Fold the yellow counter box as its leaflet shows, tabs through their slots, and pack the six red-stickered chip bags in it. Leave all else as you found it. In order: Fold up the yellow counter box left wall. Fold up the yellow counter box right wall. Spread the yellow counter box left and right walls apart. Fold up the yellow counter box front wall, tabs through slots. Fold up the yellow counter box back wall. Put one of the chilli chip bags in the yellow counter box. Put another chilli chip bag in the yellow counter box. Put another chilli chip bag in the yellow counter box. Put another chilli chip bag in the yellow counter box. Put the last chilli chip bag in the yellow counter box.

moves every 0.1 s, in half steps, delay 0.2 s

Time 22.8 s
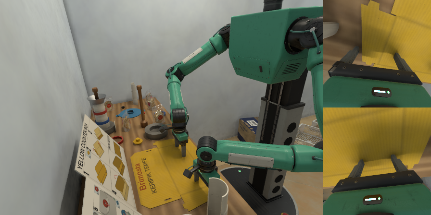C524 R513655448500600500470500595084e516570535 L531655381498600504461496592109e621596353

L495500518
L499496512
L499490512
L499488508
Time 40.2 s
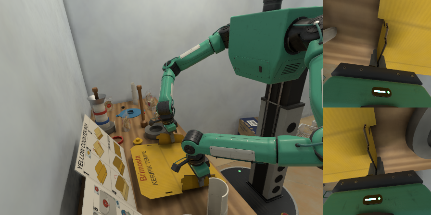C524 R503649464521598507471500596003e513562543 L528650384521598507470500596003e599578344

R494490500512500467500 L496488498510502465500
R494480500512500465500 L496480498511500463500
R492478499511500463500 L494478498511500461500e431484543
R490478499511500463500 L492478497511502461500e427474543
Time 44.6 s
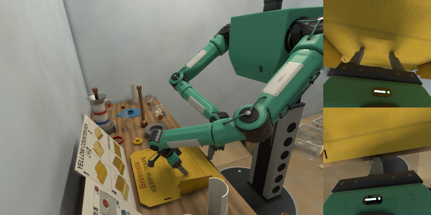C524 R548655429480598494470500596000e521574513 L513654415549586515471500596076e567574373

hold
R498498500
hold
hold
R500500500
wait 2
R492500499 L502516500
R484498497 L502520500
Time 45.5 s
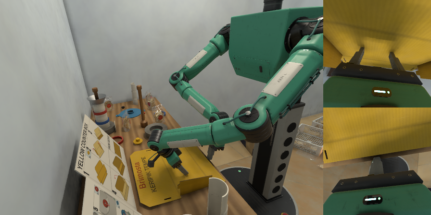C524 R548655428480598494470500596000e521574512 L513654415549586515471500596076e567574373

R482488495
R482478495500500502500
R477472494499500508500
R469470490495502514500
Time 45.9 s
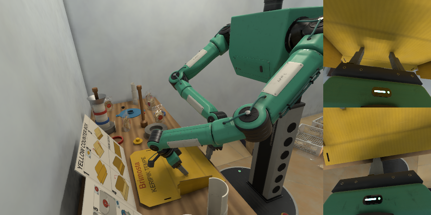C524 R545653428480598494470500595000e520572512 L513654415549586515471500596076e566574374

R467472490495500516500e494490500
R465476488495500516500e494490500
R461482489495500514500
R459488489495500514500
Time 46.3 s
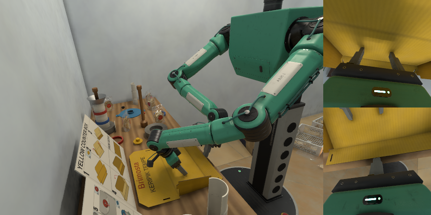C524 R541648427472596492470500596000e519570512 L512654414548587515471500596076e566574374

R459492489497500512500
R461494489497502508500
R465496490
R467494492
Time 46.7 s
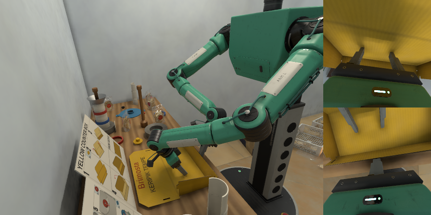C524 R534646424465593490471500596000e518568511 L512654414548587515471500596076e566574374

R467496492
R461496489
R467498492
hold
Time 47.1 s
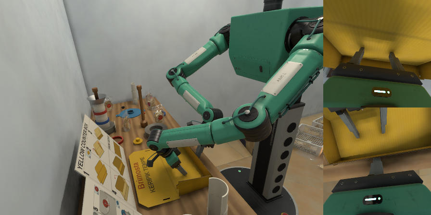C524 R530646423466594489471500596000e517567511 L511654414547587515471500596076e566574374

R482498497
hold
R486496499
R510492505
R535490514 L520520505
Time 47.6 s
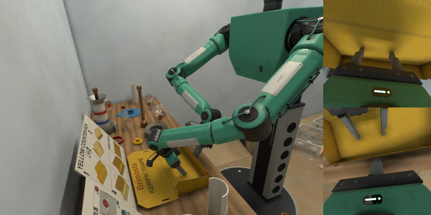C524 R529646423466594489471500596000e517567511 L511654414547587514471500596076e566574373

R551494516 L533520508
R545496515 L547520513
R539498513 L553520514
R537500511 L553520514
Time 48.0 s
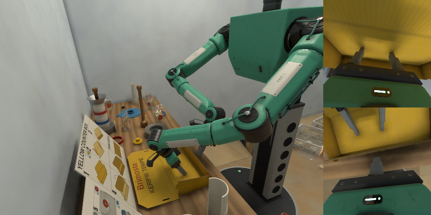C524 R536644425465593489471500596000e517568512 L513654415547587514471500596076e568574371

R537500511 L551520512e529526486
R529494510 L549516513
R494466502 L537492509
R452440497500498500540e475462516 L516468503500500500483
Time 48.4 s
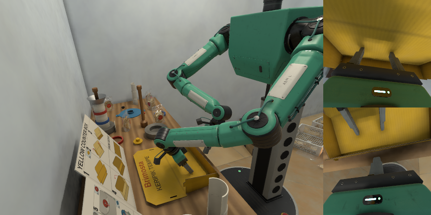C524 R544644428464593489471500596000e519570511 L521654418547587514471500596076e573577366

R418448502500498500540e470456530 L465460486497500512500
R402478509500498500540e473460538 L422468471492498525471
R397502513500498500540e479470540 L403476465490498533500
R401516511500498500540e486480531 L399478465490498535483
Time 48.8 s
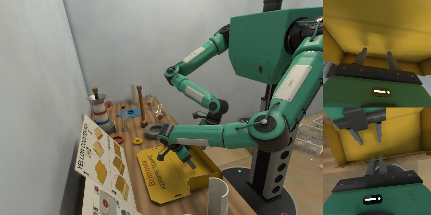C524 R533635428464593489470500595033e513562517 L519649416542590513471500596050e572574363

R412538498500498500535e499500512 L401478463490498533500
R423560487 L401480463488500533491
R439568484 L403488463488500535500
R453564487 L405494463488500535494
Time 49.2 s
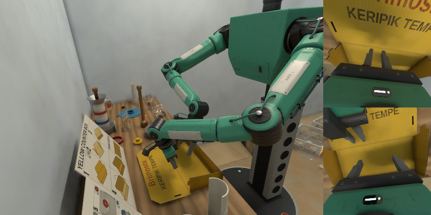C524 R514639429465593489469500595097e511560521 L500645409523597508469500595025e568569364

R473554492 L409502464488500535500
R494540496 L411506464489500537497
R502520500 L411510466489500537500
L413510466490500535495
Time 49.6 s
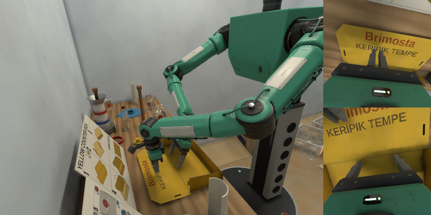C524 R503654426465593489469500595096e515565517 L477644400496600498469500595003e563564367

L430518473492500529500
R504510502500500500500 L448528480493500521500
L473540490495500512500
L492544497
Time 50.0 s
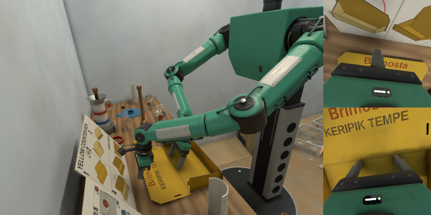C524 R503654426465593488469500595096e515565517 L461647394474596492469500595000e560565374

L502532500
hold
hold
hold
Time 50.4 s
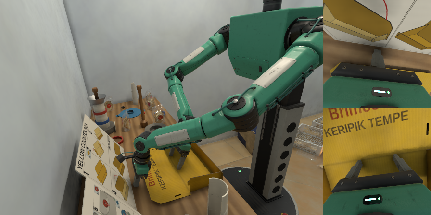C524 R503654426464593488469500595096e515565517 L458655393471595490469500595000e559567379

R506498504 L514498505
R508488503 L525498508
R514488505 L533498510e520514477
R519494507 L535498510
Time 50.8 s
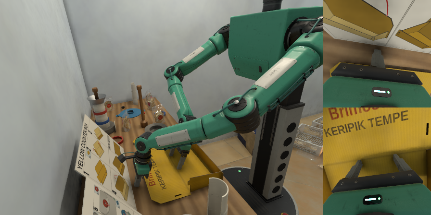C524 R503653426465593488469500595096e514565517 L460655393471595490469500595000e561568376

R515512507 L533500510
R506522504 L527496510
R502518502 L521478507
R500516502 L519458509502500498500
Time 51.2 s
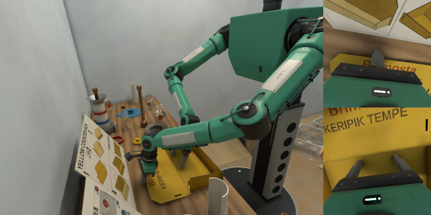C524 R506654427464593488469500595096e515566518 L466654395470595490469500595000e565569370

R498516500500500500500 L525440512504500494500
L533430516503500490500
L543426519505500486500
L554426522507500481500
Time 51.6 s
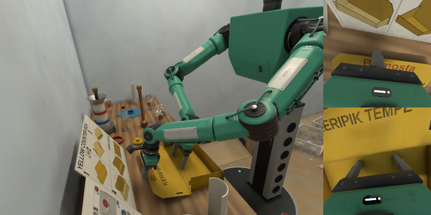C524 R506654427465593488468500595096e515566518 L469644395472595490469500595000e566566365

L564432526509500479500
L570442527508500477500
L572454529507500479500
L572464529507500479500
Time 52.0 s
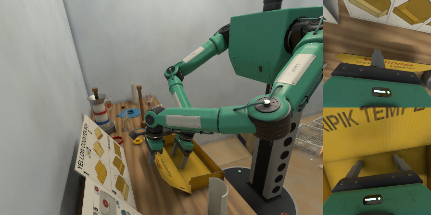C524 R506654427465593488468500595096e515566518 L481627399484599495468500595000e568559355

L570472525507500481500e515502483
L566478521507502483500e517506485
L560486520505500488500
L555490518503500492500
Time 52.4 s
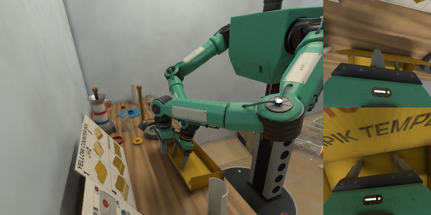C524 R506654427465593488468500595096e515566518 L495620405496600499469500595000e572558350

L551492516
L545496515
L533498512500500498500
L521498509
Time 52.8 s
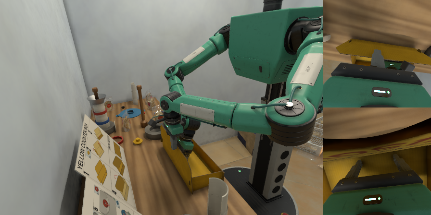C524 R506654427465593488468500595096e515566518 L504619408499600500469500595000e575559348

L515498509
hold
R490516505
hold
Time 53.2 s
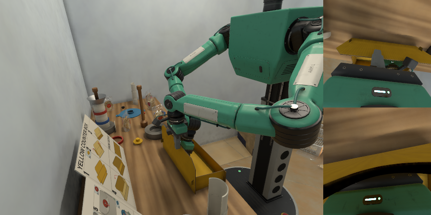C524 R507654426466593488468500595096e515566517 L507619408499600499468500595000e577559346

L503498508
L480498501
R490510505 L459496489
R492488507 L469480464
R495462510 L500466444
R510440521 L521454432
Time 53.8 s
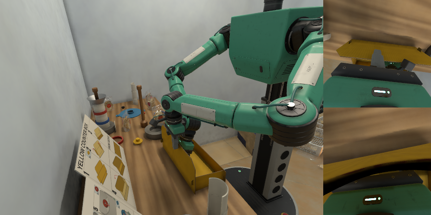C524 R507654427465593488468500595096e515565518 L502618406500600500469500595000e575557347

R527436538 L529452434
R530440550 L528454436
R526442552 L522460440
R524444552 L511474461
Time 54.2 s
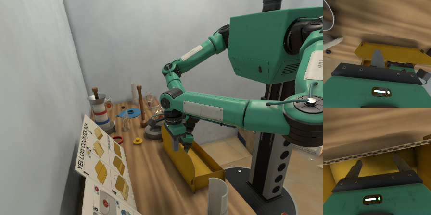C524 R508645431465593488468500595096e511561523 L505611394500600500469500595000e581553339

R523448546
R516466531
hold
hold
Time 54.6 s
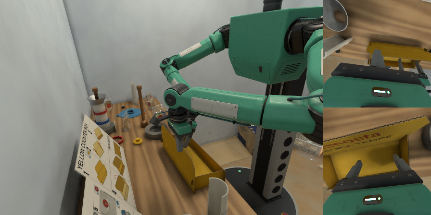C524 R514632442464593488468500595096e508554535 L508605385500600500469500595000e586549334

hold
hold
hold
R502498502
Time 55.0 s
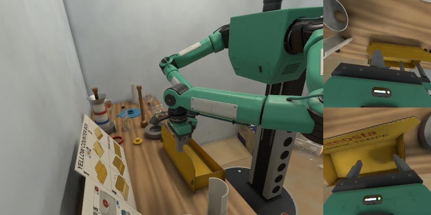C524 R514631443465593488468500595096e508554535 L508605385500600500469500595000e586549334

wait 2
R495474540500498500497 L540492471498500504516
R488446581500494500500 L580484442497498510533
R487434601500492498500 L601480431495498514500
R489436601502492498500 L602478433495498514520
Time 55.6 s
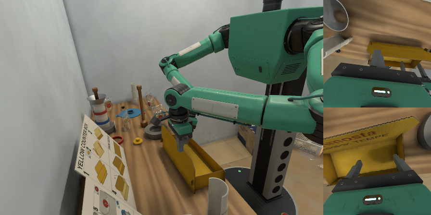C524 R512628448465593488467500594096e507549543 L513605381498600499468500595018e595548327

R485444601502494498500 L597482431495498512500
R481450604500494500500 L595482429495498512516
R481458606500494500492 L595482431497498512500
R482462610502492498489 L597480431497498512503
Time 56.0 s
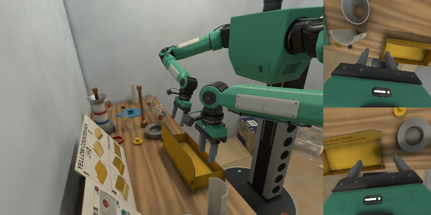C524 R510615469466593486462500592093e510538568 L534601366487599495467500594059e622540316

R482470612502492498500 L597482431495498512500
R482476614500494500497 L597480431495498512500
R482482614500494500500 L597480431495498512500
R482488614502492498500 L590482438495498512500
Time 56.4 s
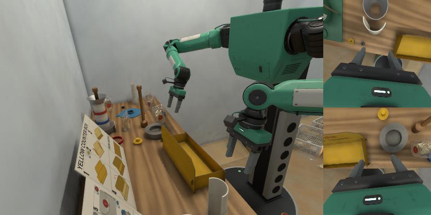C524 R505608492468593484457500590079e523529593 L554597351478597492466500594069e652526313

R482496614502492498500 L557488462
R480506612500494500500 L521496486
R478520612500494500500
R480528612502494498500
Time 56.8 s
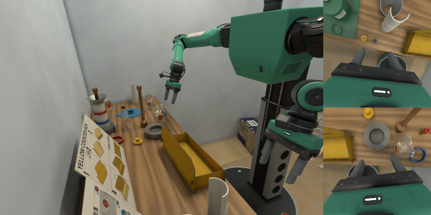C524 R502606516469594483452500588079e543523612 L570594340471595489465500594069e669515317

R482530612502494500500 L500498500
R485528603500494500500
R493518567500496500500
hold
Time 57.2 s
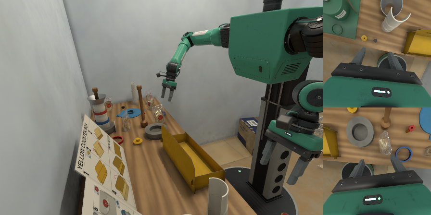C524 R497612539471594482448500585079e559521622 L569594340472595489465500594069e669515317

R500500500 L500500500
hold
hold
hold
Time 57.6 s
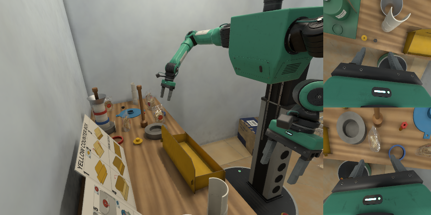C524 R496614545471594482447500585079e561521623 L569594340472595489465500594069e669515317

L504498502
R504498500
L504500500
hold
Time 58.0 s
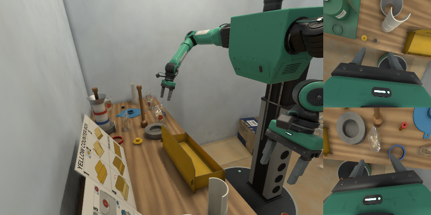C524 R496614545471594482447500585079e561521623 L569594340472595489465500594069e669515317

R502498500
hold
R485512489
R458538471
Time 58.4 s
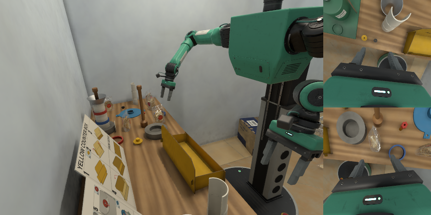C524 R496614545471594482447500585079e561521623 L569594340472595489465500594069e669515317

R443566460e410522450
R449584463e412526444
R462582475500500500495
R477574486
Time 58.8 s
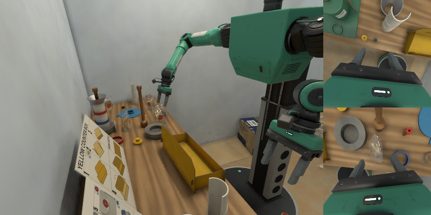C524 R486626538472594482447500585079e545525614 L569594340472595489465500594069e669515317

R487552493500500502460
R496526496500500502460
R500506498500500502474
hold
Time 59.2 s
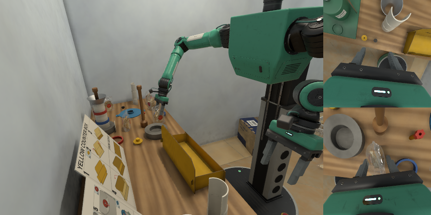C524 R483638535472594482447500585035e538530608 L569594340472595489465500594069e669515317

R500500502500500500500
hold
hold
R502466500500500500497
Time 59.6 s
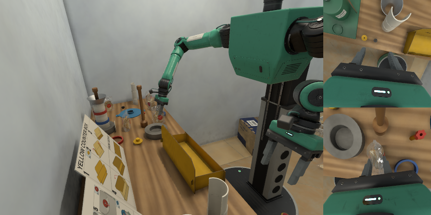C524 R482638535471594482447500584029e538530608 L569594340472595489465500594069e669515317

R502430500
R502400500500502500497
R504392496
R510404473500504500497
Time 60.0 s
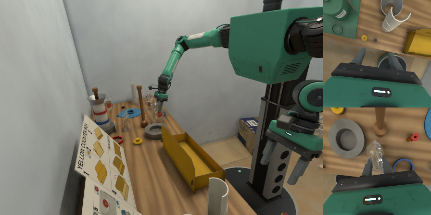C524 R482629535471594482447500585027e540528610 L569594340472595489465500594069e669515317

R520432448500504500500
R530464418500504500497e458498469
R537486397500504500500e434506447
R540496387500504500497e425514435
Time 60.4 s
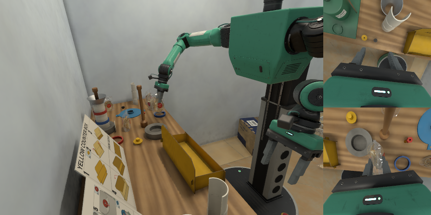C524 R486611525471594483449500586024e541523611 L570594340472595489465500594069e669515317

R544500387500504500500e425522425
R544500387500504500497e424522415
R544498387500504500500
R544498387498504500497 L502498502
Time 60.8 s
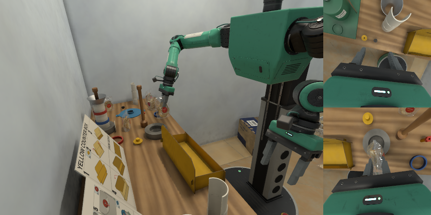C524 R494611501470594484452500588022e525527596 L569594340472595489465500594069e669515317

R542498387
R542498387500504500497
R542498387500504500500e447522379
R544498387498504500497
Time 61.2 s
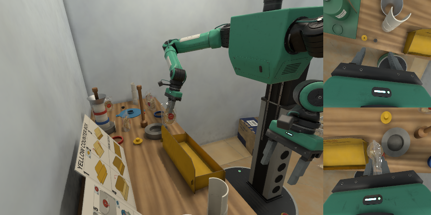C524 R502610479470594484454500589021e515531580 L569594340472595489465500594069e669515317

R542498389500504500500
R544498389500504500497
R542498389
R542498389498504500497
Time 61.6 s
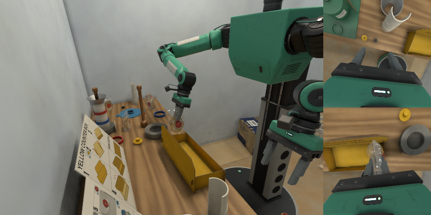C524 R512610452469594486458500591020e504538547 L569594340472595489465500594069e669515317

R542498389
R542498389500504500500
R542496389500504500500
R544496389498504500497
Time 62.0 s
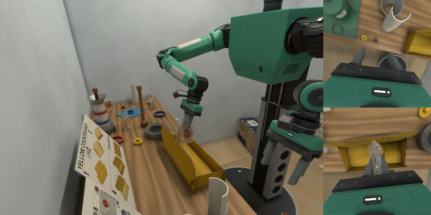C524 R521611428469594487460500592020e505542520 L569594340472595489465500594069e669515317

R542500391498504502500
R539510399498504502500
R532516416
R519512451498502500500
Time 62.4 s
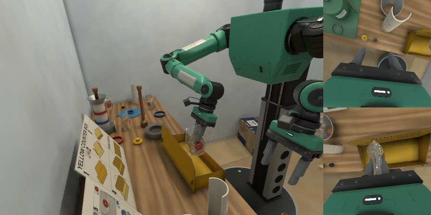C524 R530611404468594488464500593019e512545496 L570594340472595489465500594069e669515317

R507504485
hold
hold
hold
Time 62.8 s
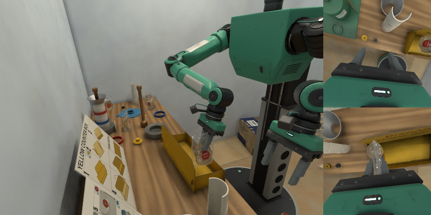C524 R532613398468594488465500594019e515546490 L569594340472595489465500594069e669515317

hold
R500498502
hold
hold
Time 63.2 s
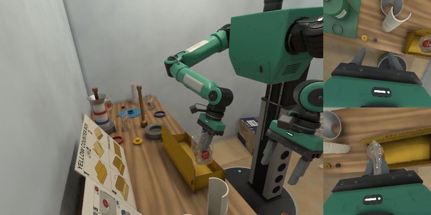C524 R532613397468594488464500593019e515546490 L570594340472595489465500594069e669515317

R500498504
hold
hold
R502542500500500500497
R504584498e523550490
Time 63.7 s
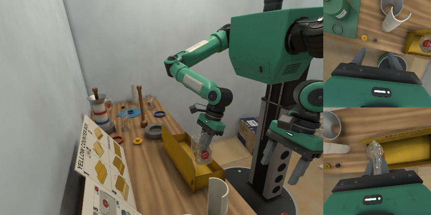C524 R532613398468594488464500593019e515546490 L569594340472595489465500594069e669515317

R508596493e529556488
R507582491e529546484
R504560494
R504542498
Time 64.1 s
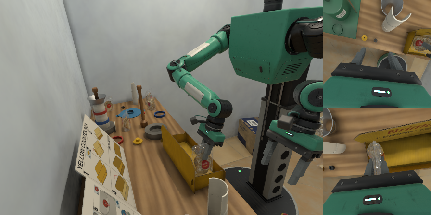C524 R532629396468594488464500593019e520556488 L569594340472595489465500594069e669515317

R502520502
R500506504500500500525
R500502504
hold
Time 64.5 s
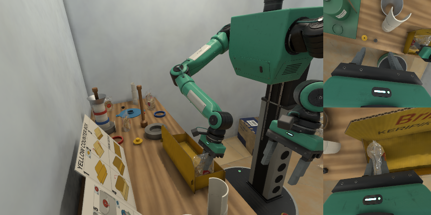C524 R533637395468594488464500593019e522559487 L570594340472595489465500594069e669515317

hold
hold
hold
hold
